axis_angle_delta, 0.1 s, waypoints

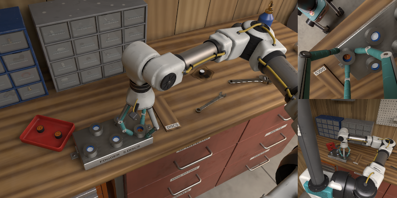R 479 31 53, 0 0 -100, 97 23 0, 45, tips 0 -29 199, 25 15 200, -25 15 199. Camera 64 313 725, 56 -42 -72, -57 -82 4

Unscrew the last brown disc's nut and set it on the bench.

position: 0.0 0.0 0.0; rotation: 0.01 -0.01 -1.00 26.6; gripper: 3.5; thumb: 0.0 0.5 0.0; index: -0.4 -0.3 0.0; middle: 0.4 -0.2 0.0
